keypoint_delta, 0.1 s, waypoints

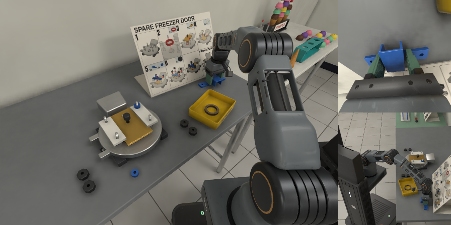R 230 504 732, 0 100 1, -88 0 -47, 52. Base. Camera 529, 1 71 70, 100 -2 0

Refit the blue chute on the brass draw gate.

R500499500464501481535500518 B500500500
